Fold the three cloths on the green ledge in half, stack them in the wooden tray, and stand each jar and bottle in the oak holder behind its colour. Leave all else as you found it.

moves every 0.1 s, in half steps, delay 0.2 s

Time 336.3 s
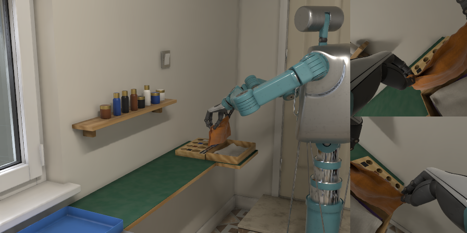C512 R570621820487599507413486547000t516537625i523548625m505547625e659591843 L548627778488599507587514453001t515459623i521444625m504443624e573580689

hold
hold
hold
hold
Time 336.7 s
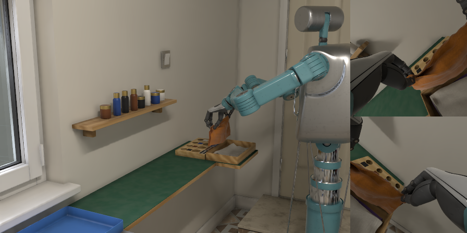C512 R571621820487599507413486547000t516537625i523548625m505547625e660591843 L548627778488599507587514453001t515459623i521444625m504443624e573580689

hold
hold
R500504500 L500502500
R500506500 L500506500
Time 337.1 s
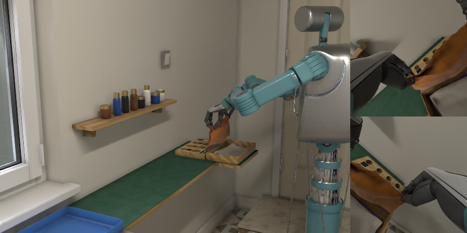C512 R571621820487599507413486547000t516537625i523548625m505547625e660591843 L548627778488599507587514453001t515459623i521444625m504443624e573580689

R501510501 L501510501
R501514501 L500510503
R503518503 L500514503
R503520503 L501518501
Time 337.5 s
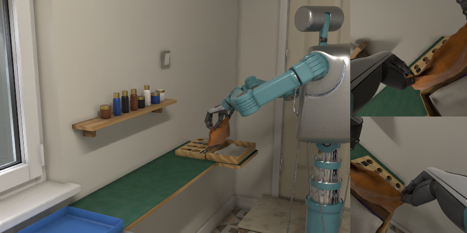C512 R571623820487599507413486547000t516537625i523548625m505547625e660592843 L548629778488599507587514453001t515459623i521444625m504443624e573581689

R503524503 L504522501
R506528500 L504524501
R507530498 L504524501
R511526497 L504522501
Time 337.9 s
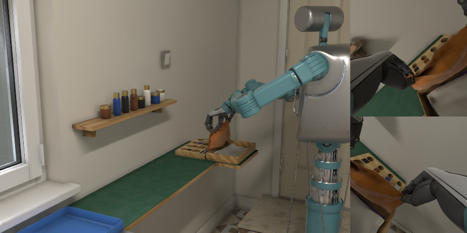C512 R572628820487599507413486547000t516537625i523548625m505547625e662594843 L548633778488599507587514453001t515459623i521444625m504443624e574583690

R515522493 L507522498
R520516488 L510520496
R524514487 L514516491
R524514487 L518512490
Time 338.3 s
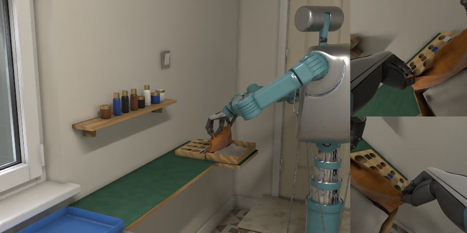C512 R575633819487599507413486547000t516537625i523548625m505547625e665596842 L550638778488599507587514452001t515459623i521444625m504443624e576585690

R522514488 L520512488
R524514487 L518512490
R524514487 L518512490
R524516487e514504503 L518512490501500501500e503504491
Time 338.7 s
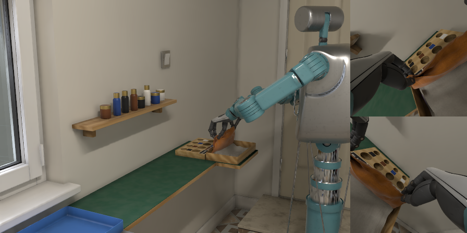C512 R580636816487599507413486547000t516537625i523548625m505547625e669599842 L554641776488599507587514453001t515459623i521444625m504443624e577587688

R521516487501500501500 L518512490
R520514488 L518512490
R522516488 L520512488499500501500
R522518488501500501500 L520512488500500503500
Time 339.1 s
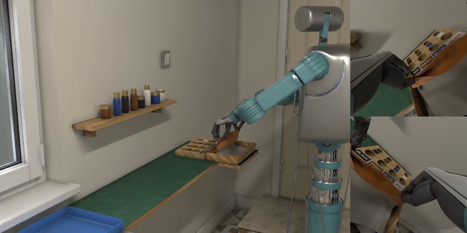C512 R584639814487599507413485547000t516537625i523548625m505547625e672600842 L558643774487599507587515453001t515459623i521444625m504443624e578589686

R521518487 L518514490
R520518488 L518514490501500501500
R518520490501500501500 L517514491
R520522488 L517514491501500501500
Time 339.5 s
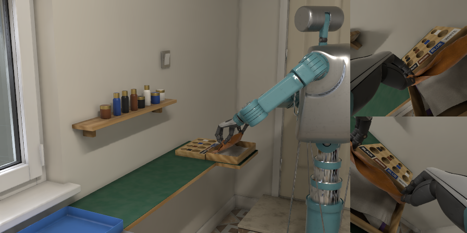C512 R589643811486599508413484547000t516537625i523548625m505547625e676602841 L561646771486599508587516453001t515459623i521444625m504443624e580591684

R520520488 L518516490
R518520490499500501500 L518516490
R517522491 L517516491
R520522491500500500500 L514516491
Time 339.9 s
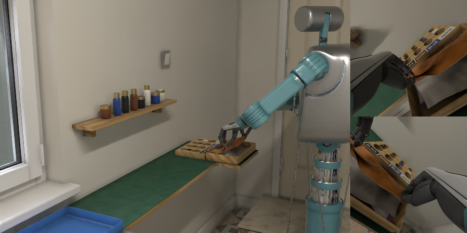C512 R593647809485599508413483547000t516537625i523548625m505547625e679604840 L565649770485599508586517453001t515459623i521444625m504443624e582593682

R517520491 L514514491
R514518491 L513514493e503502497
R511514494 L510512496
R508512497 L507508496
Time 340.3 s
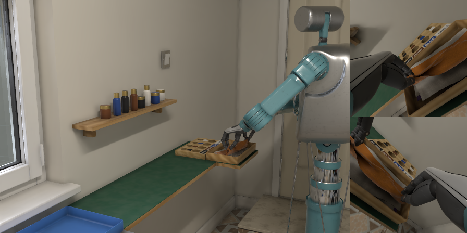C512 R597651807485599508413483547000t516537625i523548625m505547625e682606839 L568652768485599508586517453001t515459623i521444625m504443624e584594681

R506510497 L507506496
R504508496 L506504497
R503504497
hold
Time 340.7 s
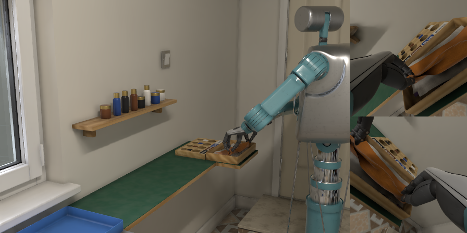C512 R598653806485598508414483547000t516537625i523548625m505547625e684607838 L570654767485599508586517453001t515459623i521444625m504443624e584595681

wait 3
R500502500501500501500 L500502500501500501500
R500504500501500504500e500498503 L500502500500500503500
R500506500503500506500 L500504500500500503500
R499506501504500507500 L500504500501500504500
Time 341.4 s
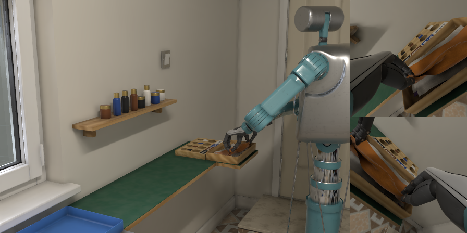C512 R598654806484598509414482547000t516537625i523548625m505547625e684607838 L570654767484598509586518453001t515459623i521444625m504443624e585595681

R500510500504500507500 L501504499503500506500
R497510500504500507500 L501504499503500506500
R496510501504500507500 L500506500503500506500
R494508503504500507500 L500506500
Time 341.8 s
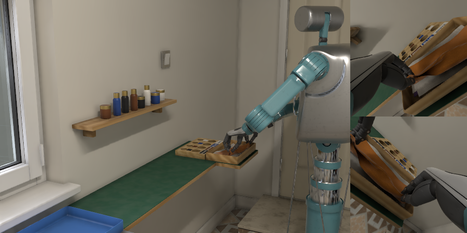C512 R598656807479597511415476546000t516537625i523548625m505547625e685607837 L570655767481598510586521453001t515459623i521444625m504443624e586596680

R493506504504500507500 L500504500503500503500
R492504506503500506500 L500502500503500503500
R493504504501500504500 L500502500501500504500
R493502504 L500502500
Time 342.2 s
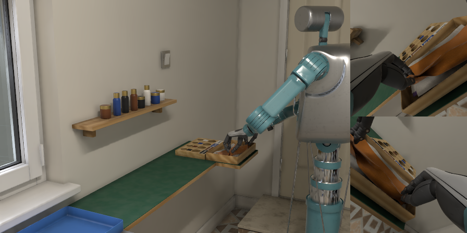C512 R596657807474596514416471546000t516537625i523548625m505547625e685608836 L570656767478597512585525454001t515459623i521444625m504443624e586597680

hold
L500500500
hold
hold
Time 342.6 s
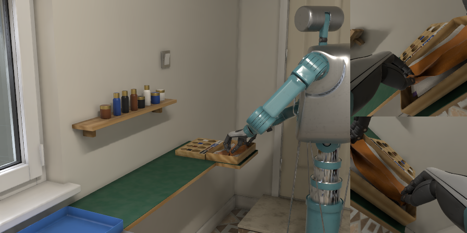C512 R595657808473595515416469546000t516537625i523548625m505547625e685608836 L570656767477597512585526454001t515459623i521444625m504442624e587597680

R500496500 L500496500
R499492501499500499500 L497492500
R494484503499500496500 L494488503500500497500
R494480503496500493500 L492486503499500496500
R492474503494500492500 L490480504499500496500
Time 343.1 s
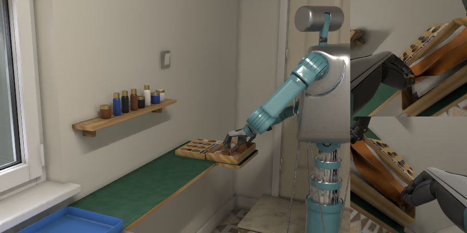C512 R595656808475596514416471546000t516537625i523548625m505547625e684608837 L569655767478597512585525454001t515459623i521444625m504442624e586597680

R490468504496500490500 L489476506499500496500
R486462506497500492500 L485472507497500494500
R482462507496500493500e475484515 L482472507e479480507
R479460510496500496500 L480470509497500497500
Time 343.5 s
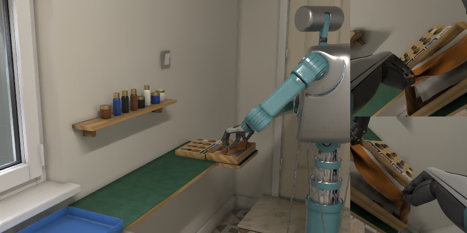C512 R593649809481598511414478547000t516537625i523548625m505547625e681606839 L567650768481598511586522453001t515459623i521444625m504443624e584594680

R478462512499500496500 L482472510497500494500
R475464512499500496500 L480472512
R473464513499500496500 L478472512497500497500
R472466515497500497500 L475474512497500497500
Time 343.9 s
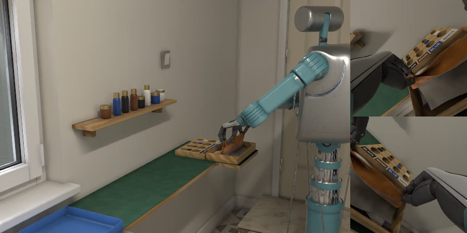C512 R588641811484598509414482547000t516537625i523548625m505547625e675602841 L563644770484598509586518453001t515459623i521444625m504443624e580590682

R471468516 L473476513
R471472516499500499500 L473480513500500497500
R468472516 L473480513
R466474517500500497500 L472482515499500499500
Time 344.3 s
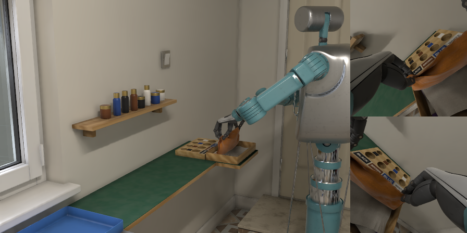C512 R582634814486599507413484547000t516537625i523548625m505547625e670599842 L557639773486599508587516453001t515459623i521444625m504443624e578587684

R466476517e470478505 L472484515499500499500
R469480517 L475488515
R472484515 L476488513
R476488513 L480492509
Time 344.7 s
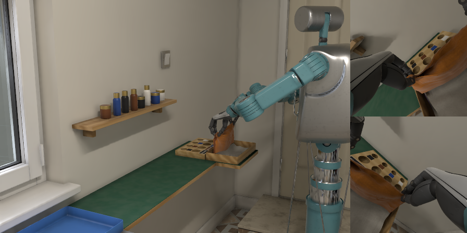C512 R575629818487599507413485547000t516537625i523548625m505547625e664595842 L552635776487599507587515453001t515459623i521444625m504443624e576585687

R479490510 L483494509
R485494507 L487496507
R490496504 L492496506
R494498503 Le494492503
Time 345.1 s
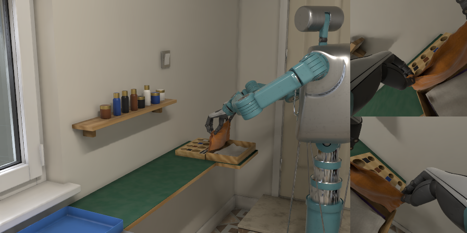C512 R570627820487599507413485547000t516537625i523548625m505547625e661594842 L548634778487599507587515453001t515459623i521444625m504443624e575584689

hold
L500500500499500499500
L500500500
R500500500499500499500
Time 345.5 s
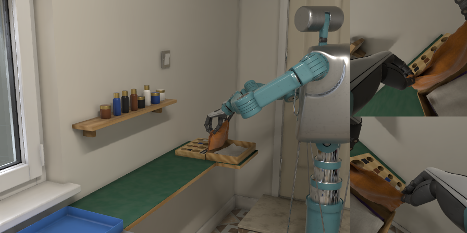C512 R570627821487599507413485547000t516537625i523548625m505547625e661594842 L547634778488599507587514453001t515459623i521444625m504443624e574583690

hold
hold
R504500499 L501500499
R506500497 L503502497
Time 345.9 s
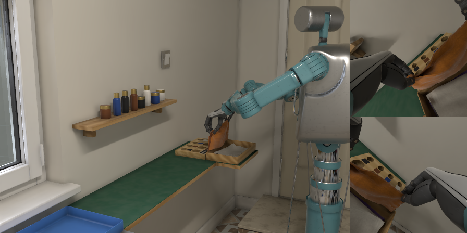C512 R570627821488599507413486547000t516537625i523548625m505547625e661594842 L547634778488599507587514453001t515459623i521444625m504443624e574583690

R508504497 L507502496
R510506496 L508504494
R510510496 L508508494
R508514494 L507510496
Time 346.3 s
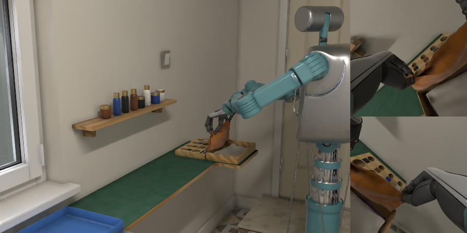C512 R571628820488599507413486547000t516537625i523548625m505547625e662594842 L549634777488599507587514453001t515459623i521444625m504443624e575583689

R507520496 L506514497
R506524497 L504518499
R504526499500502500500 L504522499
R504526499 L504520499
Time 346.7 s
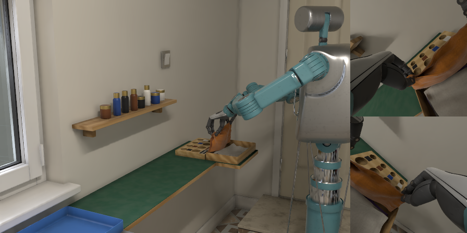C512 R573632819488599507413486547000t516537625i523548625m505547625e664596841 L550637777488599507587514453001t515459623i521444625m504443624e576585688

R507524496 L507518496501500501500
R511522494 L513516493
R514520491 L514512491
R517518491501500501500 L515512490501500501500
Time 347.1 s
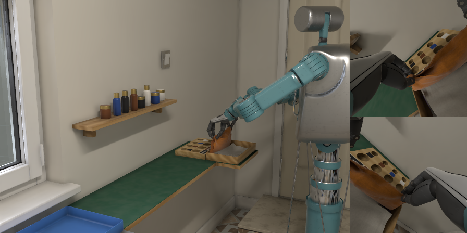C512 R574637818488599507413486548000t516537625i523548625m505547625e665598840 L551641776487599507587515453001t515459623i521444625m504443624e577587688

R517518491e514506503 L515510490
R518518490500500503500e514506503 L515510493
R517518488500500503500 L515512493501500501500
R518518490 L515514493
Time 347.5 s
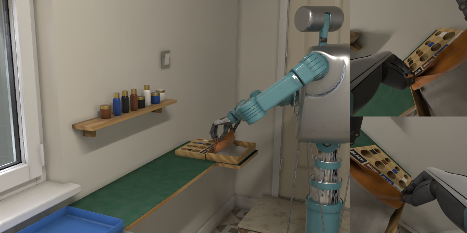C512 R578641816486599507414484548000t516537625i523548625m505547625e668600840 L555643774487599508587516453001t515459623i521444625m504443624e578589686

R517518491501500501500 L514512491
R517518491501500501500 L514512491
R517518491503500503500 L514514491500500503500
R518518490 L515512493
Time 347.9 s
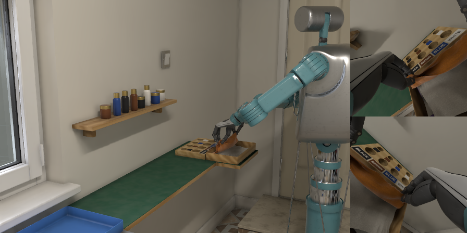C512 R582644814485599508414483548000t516537625i523548625m505547625e672602839 L558646772486599509587516453001t515459623i521444625m504443624e580590684

R518518490501500504500 L515512493
R518518490 L515514493501500501500e503502494
R517518488501500504500 L514514491
R515518490 L513512493501500501500
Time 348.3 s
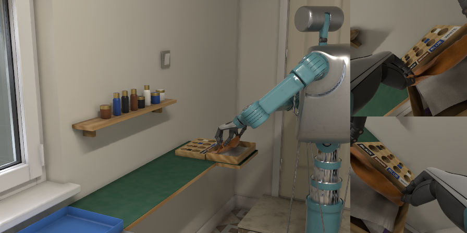C512 R585648812483598509414480547000t516537625i523548625m505547625e675604839 L561649771484598509586518453001t515459623i521444625m504443624e581592683

R518518490503500503500 L514514491500500503500
R518518490503500506500 L514514491501500504500
R518518490503500506500 L515514493503500503500
R517518491503500506500 L515512493503500503500
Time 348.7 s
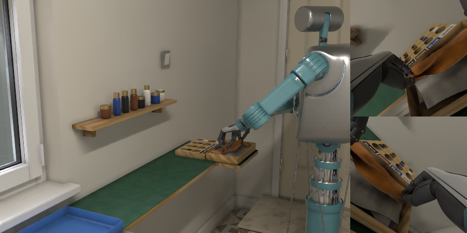C512 R589652810480597511415477547000t516537625i523548625m505547625e679606837 L564652769482598510586520453001t515459623i521444625m504443624e583594681

R515516493504500507500 L514512491501500504500
R514514494504500507500 L513510493503500506500
R511510494 L510508496
R507508496501500504500 L507508496501500504500
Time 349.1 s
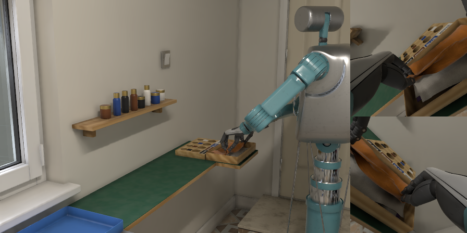C512 R592655808475596514416472546000t516537625i523548625m505547625e683608836 L567654768479597512585524453001t515459623i521444625m504442624e585596680

R506506497501500504500 L503506497
R506504497 L504504499501500501500
R501502499501500501500
R500500500e496496504
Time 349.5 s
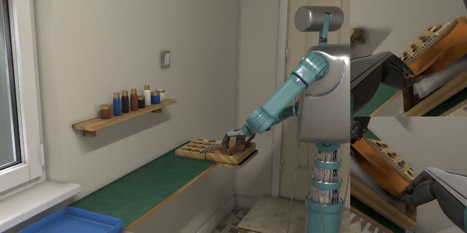C512 R594657808473595514417469546000t516537625i523548625m505547625e685609835 L568655767477597513585526454001t515459623i521444625m504442624e586597679

hold
hold
Rt501521492 Lt502486494
R501500499t501514495i498494498m499501499 L501500499t502492497i500506497m500501499
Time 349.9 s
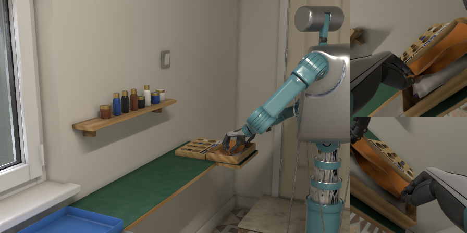C512 R594657808473595515417469546000t516537625i523548625m505547625e684608835 L568655767478597513585526454001t515459623i521444625m504442624e586597679

R501500499499500499500t500501498i498507500m499511500 Lt501505500i500496499m500495500
R501500499t499492499i498512500m499521502 L501500499t500513501i500489500m500491501
R501498499500500497500t500490500i500517500m500518501 L501500499499500501500t500515502i500488501m500491501
Rt500489500i499516499m500511500 L501500499t500512501
R501498499499500499500t500495500i500509500m500503499 L503500500t500505500i500497500
Ri499503500
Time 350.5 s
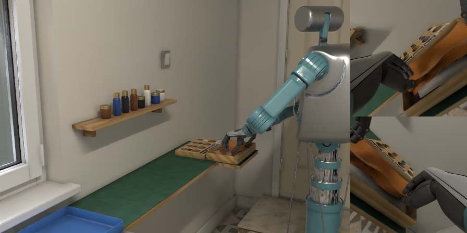C512 R594656807474595515416470546018t515530624i522561625m504565626e684608835 L568655767477597512585526454022t515471624i521434625m504434625e586597679

R503500500 L501500499
hold
Ri500499500
hold
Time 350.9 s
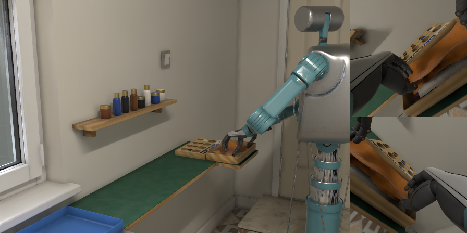C512 R594656807474596514416471546025t515527624i521567625m504567625e684608836 L569655766477597512585526454025t515473624i521433625m504432625e587597679

hold
R501498499 L503498500
R504494499500498497500 L506496497
R507492496499498496500 L510494496500500497500
R508488494 L511492494
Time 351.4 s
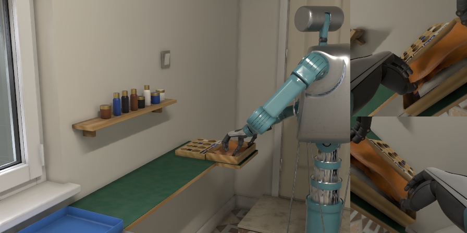C512 R595656807475596514416472546025t515527624i521566625m504567625e684608836 L569655766477597512585526454025t515473624i521433625m504432625e587597679

R511484494499500496500 L515488493499500499500
R511480494497500494500 L517484491497500497500
R511476494497500494500 L518480490499500496500
R514474494496500493500 L517476488499500496500
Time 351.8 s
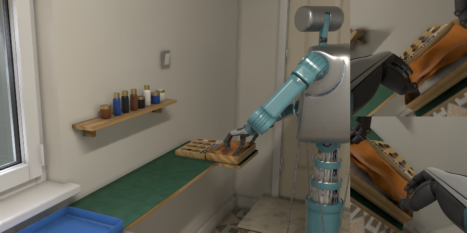C512 R597653806478597512415475546025t515527624i521566625m504567625e685608837 L573653765479597511585524453025t515473624i521433625m504432625e587597677

R510470496497500494500 L514472491499500496500e490488496
R506468497497500494500 L510468496497500497500
R501468499 L506468497497500497500
R500466500499500496500 L504466499499500496500
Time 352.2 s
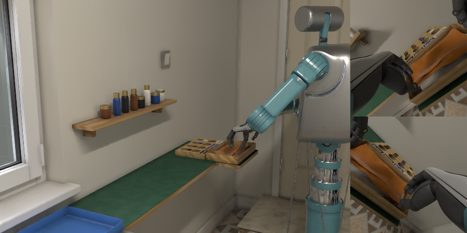C512 R599646805482598510414480546025t515527624i521566625m504567625e684607838 L576647763481598510586521453026t515473624i521433625m504432625e585595676

R499466499e485492507 L501466499499500496500
R499468499499500499500e485492507 L501466499
R500472500499500499500e489494506 L500470500499500499500
R500474500 L500474500
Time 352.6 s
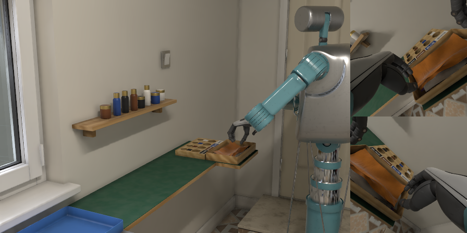C512 R599639804484598509413482546025t515527624i521566625m504567625e682605839 L576640762484598509586519453026t515473624i521433625m504432625e583593676

R500478500500500497500 L501478501
R499482501 L500482500499500499500
R499486501 L500486500
R500490500 L500490500
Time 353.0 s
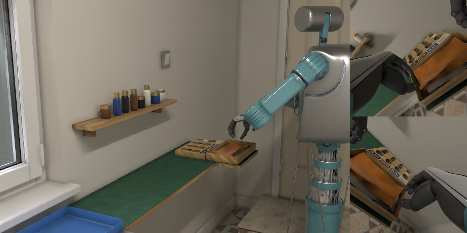C512 R599635804485599508413483547025t515527624i521566625m504567625e680605840 L576635762485598509586518453026t515473624i521433625m504432625e582591676

L500494500
hold
hold
hold
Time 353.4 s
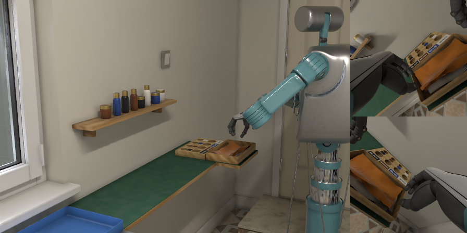C512 R599633804485599508413483547025t515527624i521566625m504567625e679604840 L576633762485598508586517452026t515473624i521433625m504432625e582591676

B501502501
B504507502
B509515505
B513523508
B517530511
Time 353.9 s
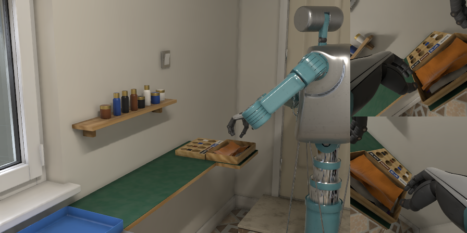C512 R596633802485599508413483546025t515527624i521566625m504567625e675604838 L573633760485598508587517453026t515473624i521433625m504432625e579591674

B520536513
B524542515
B527547516
B529551518
